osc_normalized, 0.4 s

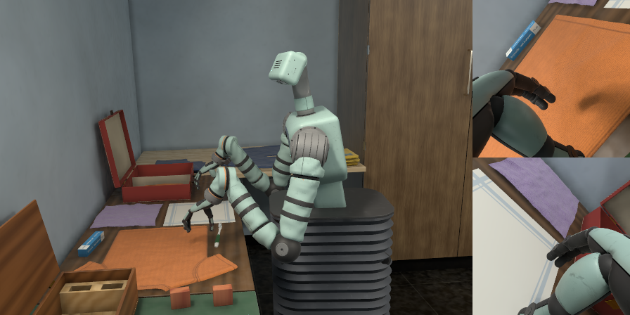R 455 -219 94, 0 0 -100, 100 1 0, 63, tips 13 1 105, 18 76 106, 3 77 105. L 432 169 67, 0 0 -100, -100 2 0, 63, tips 13 -1 105, 18 -76 106, 4 -77 105. Base. Camera 212 1506 625, 6 -97 -23, -100 -6 -3

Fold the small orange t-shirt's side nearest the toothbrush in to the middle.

[-0.023, 0.453, -0.047, -0.006, 0.017, 0.055, -0.10, 0.000, 0.021, 0.002, 0.000, -0.020, 0.001, 0.000, -0.020, 0.000, -0.153, 0.304, -0.018, 0.008, 0.004, -0.067, -0.10, 0.000, -0.021, 0.002, 0.000, 0.020, 0.001, 0.000, 0.020, 0.000, 0.000, 0.000, 0.000]
